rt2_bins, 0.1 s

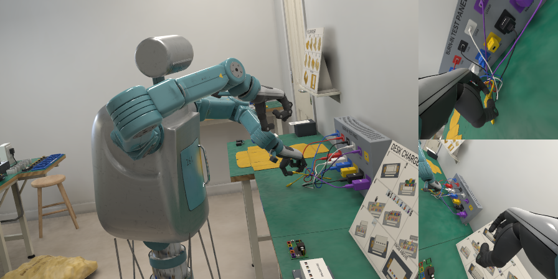R 442 -151 1173, 19 18 -97, 68 68 26, 18, tips 17 24 106, 17 70 108, 7 43 74. L 408 377 879, -7 31 -95, -87 -48 -10, 4, tips 19 -33 107, 19 -59 109, 6 -45 63. Base. Camera 600 -1437 1424, -26 94 -20, 96 24 -15

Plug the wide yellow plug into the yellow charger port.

0 128 128 128 128 128 128 208 128 128 128 128 128 128 128 128 128 130 126 131 131 129 106 255 128 128 128 128 128 128 128 128 128 128 128 128
